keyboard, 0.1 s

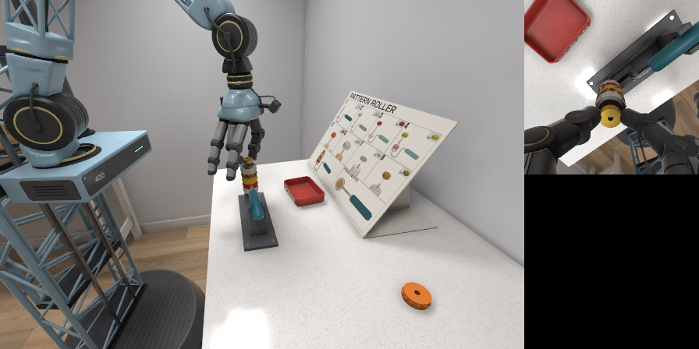R -55 249 581, 0 100 0, -55 0 -83, 21, tips 0 -25 176, 30 103 172, 0 20 178, -30 102 173. Base. Camera 404, -3 47 88, 100 6 0

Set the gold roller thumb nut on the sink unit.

> q9 x15 index 0 -2 0
